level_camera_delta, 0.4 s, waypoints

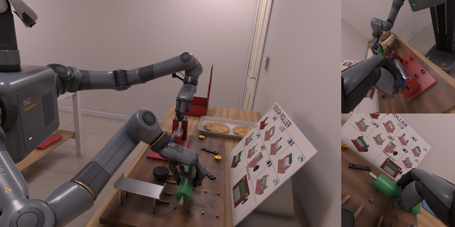R 79 425 606, 19 98 -5, 96 -20 -20, 32, tips 18 22 124, 26 70 125, 6 70 124, -14 43 57. L 69 354 995, -1 100 2, 26 -1 97, 16, tips 17 -28 123, 25 -61 125, 6 -61 124, -13 -42 56. Camera 509, 2 33 94, 100 -7 0

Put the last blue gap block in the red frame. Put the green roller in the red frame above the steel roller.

R499499500500500499485t508551473i497469488m500474488r500500500 L499504500499500500485t502485495i499509497m500507497r500500500
